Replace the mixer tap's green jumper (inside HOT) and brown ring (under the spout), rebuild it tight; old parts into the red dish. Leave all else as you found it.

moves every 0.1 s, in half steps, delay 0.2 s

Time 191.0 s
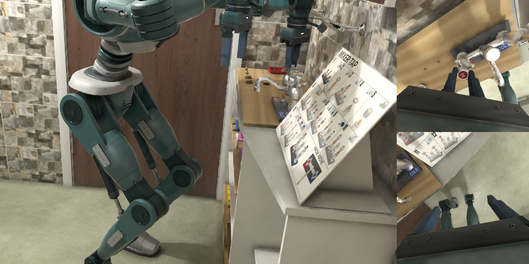C522 R529556526500600500458500409110e481523473 L585574599500600500431500427025e560530669

L502500499500560500500
L502500499500562500500
L500500500500556500500
L500500500499554498500
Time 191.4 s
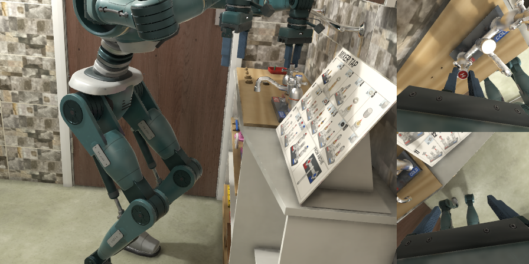C522 R529556526500600500458500409110e481523473 L585574599500600500410500456024e560530669

L500500500500552500500
L502500499500552500500
L500500500500552500500e500494500
L500500500500552500500
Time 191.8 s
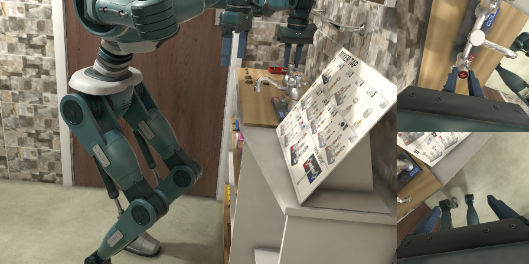C522 R529556526500600500458500409110e481523473 L585574599500600500400500494024e560531669

L500500500500550500500
L500500500500550500500
L499500498500552500500
L499500498500550500500
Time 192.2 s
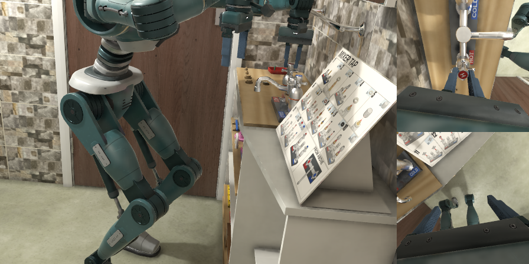C522 R529556526500600500458500409110e481523473 L585574599500600500405500531024e560530669

L500500500500498500500
hold
hold
hold
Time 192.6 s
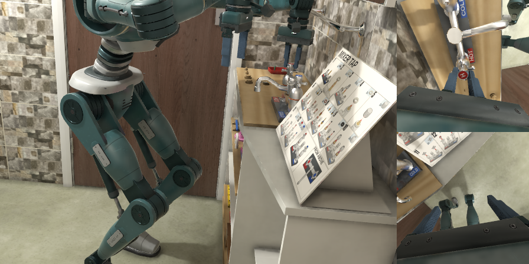C522 R529556526500600500458500409110e481523473 L585574599500600500411500545024e560530669

hold
L500500500500516500500
L500500500500532500500
L500500500500540500500
L500500500500540500500
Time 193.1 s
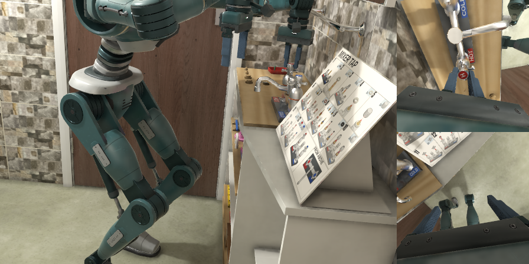C522 R529556526500600500458500409110e481523473 L585574599500600500414500550024e560530669

L500500500500540500500
L500500500500538500500
L500500500500524500500
L500500500500510500500
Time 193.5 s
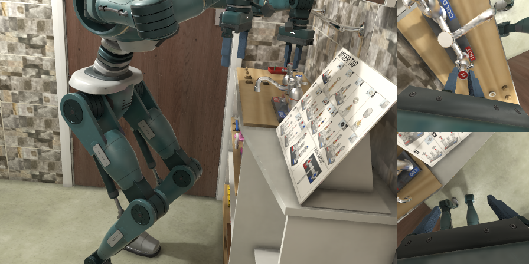C522 R529556526500600500458500409110e481523473 L585574599499600500431500572024e560531669

hold
hold
L500500500500502500514
L500500500500502500512
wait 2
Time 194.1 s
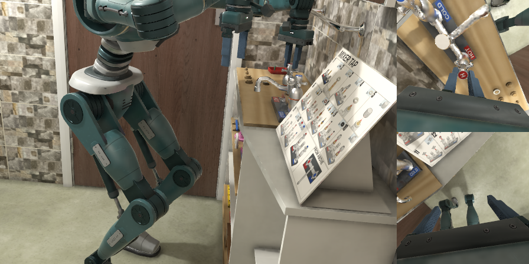C522 R529556526500600500458500409110e481523473 L585574599499600500436500577024e560531669

hold
hold
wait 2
L500484497500496500500
L499468493500488500508
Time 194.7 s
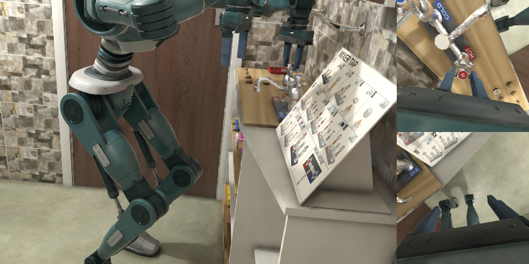C522 R529556526500600500458500409110e481523473 L585574599499600500437500577036e560531669

L499466483500476500500
L498476473500468500500e509484474
L498486467500464500500
L499494464500462500500
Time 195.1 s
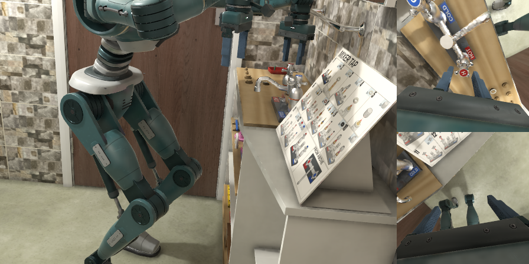C522 R529556526500600500458500409110e481523473 L585569597499600500430500571044e561529667

L499502464500462500500
L499506464500464500500
L499510464500464500500
L500514466500464500500
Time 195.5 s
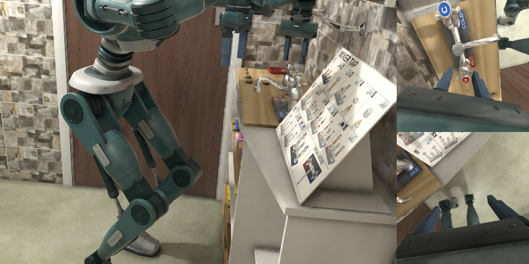C522 R529556526500600500458500409110e481523473 L585567590499600500413500549044e563527660

L500518469500464500500
L498522470500464500500
L499526480500472500500
L499528490500480500500
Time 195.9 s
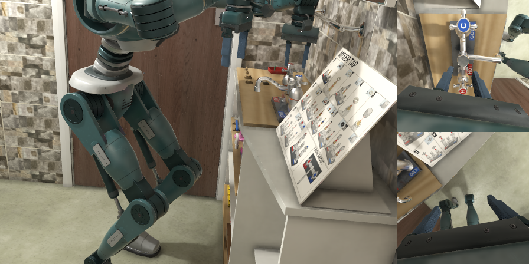C522 R529556526500600500458500409110e481523473 L585570582499600500403499524044e564529653

L499520496
hold
hold
hold
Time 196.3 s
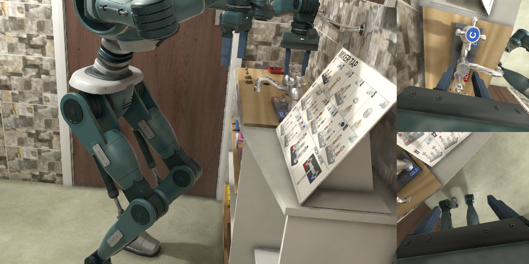C522 R529556526500600500458500409110e481523473 L584575579499600500400499509044e564532651

L502512499499500498500
L502526499e500504503
L500530500
L500524500
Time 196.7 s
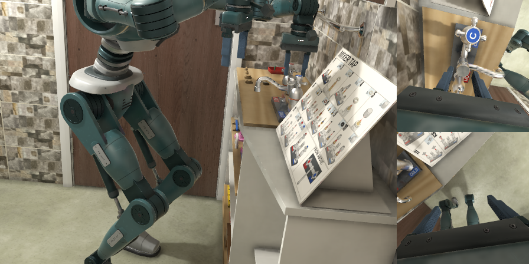C522 R529556526500600500458500409110e481523473 L584577579500600500400500509044e564532651

L500516500
hold
hold
L497500500502500499477
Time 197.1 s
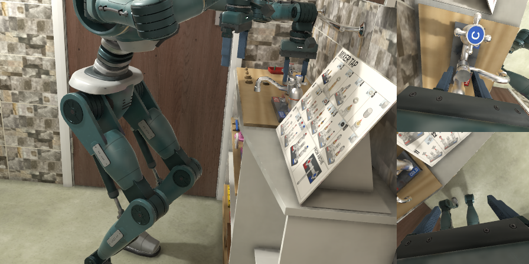C522 R529556526500600500458500409110e481523473 L585581579500600500400500509044e564533652

hold
L500500500
hold
hold
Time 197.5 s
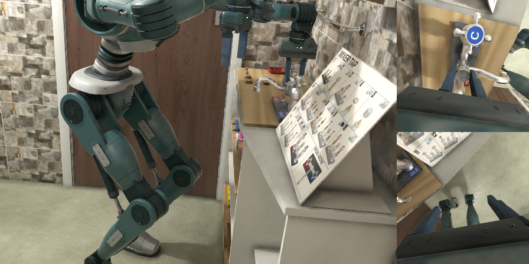C522 R529556526500600500458500409110e481523473 L584581579501600500400500509032e564533651

hold
L500500500497458500500
L500500500497416500500
L500500500500398500500
L500500500500400500500
L500500500500398500500e500500500
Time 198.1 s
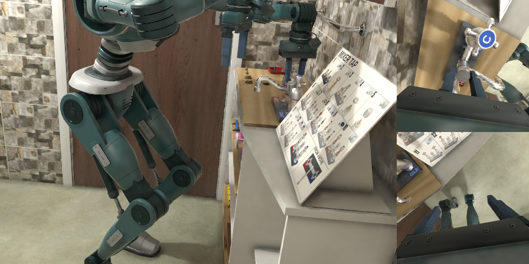C522 R529556526500600500458500409110e481523473 L584581579500600500405500470031e564535651

L500500500498400501500
L500500500497400500500
L500500500497398500500
L500500500498398501500
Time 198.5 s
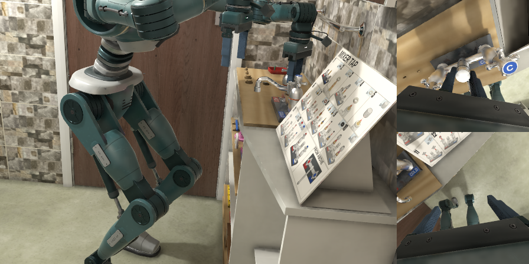C522 R529556526500600500458500409110e481523473 L584581579500600500442500418031e564535651

L500500500498398501500e500502500
L500500500497398500500
L500500500497398500500
L500500500497400500500
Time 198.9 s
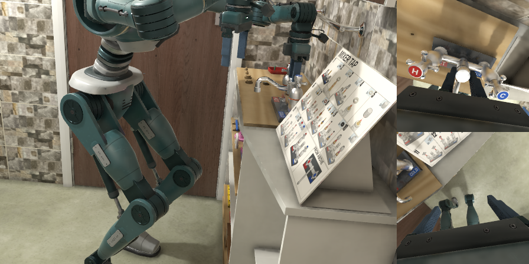C522 R529556526500600500458500409110e481523473 L584581579501600501514500401031e563537651

L500500500497398500500
L500500500497398500500e498504504
L500500500496404498500
L502500499496442498500
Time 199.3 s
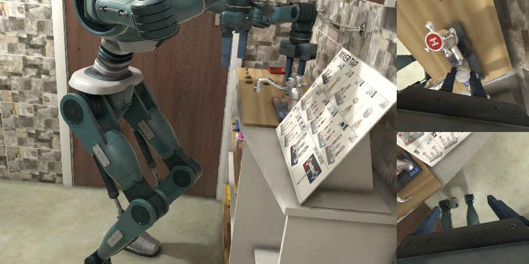C522 R529556526500600500458500409110e481523473 L584581579500600501577500436031e563538650

L502500499499478498500
L502500499499496498500
hold
L500500500499508498514
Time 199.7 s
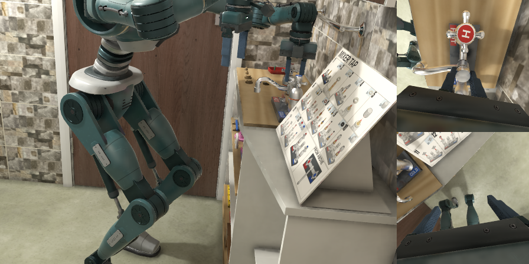C522 R529556526500600500458500409110e481523473 L584581579500600500597500477031e563539650

L500500500499546498513
L500500500499588498500
L500500500500610500500
L500500500502614499500e503486500
